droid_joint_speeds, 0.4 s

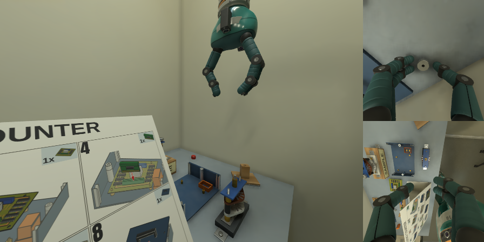R joints 106 70 -68 103 -68 101 26, 423 -206 321, 0 1 -100, -83 -55 -1, 39, tips 0 -29 146, 12 28 146, -12 28 147. L joints 68 79 -89 49 -66 67 58, 444 640 17, -1 1 -100, 21 98 1, 38, tips 0 28 146, 12 -27 147, -12 -27 146. Torso joints 481. Base. Camera 196 -27 279, 95 -29 -11, -29 -96 0

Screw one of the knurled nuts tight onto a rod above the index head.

[0.00, 0.00, 0.00, 0.00, 0.00, 0.00, 0.00, 0.69, 0.000, 0.000, 0.000, 0.000, 0.000, 0.000, 0.000, 0.000, 0.000, 0.00, 0.00, 0.00, 0.00, 0.00, 0.00, 0.00, 0.84, 0.000, -0.019, 0.000, 0.000, 0.016, 0.000, 0.000, 0.016, 0.000, 0.000, 0.000, 0.000, 0.000]
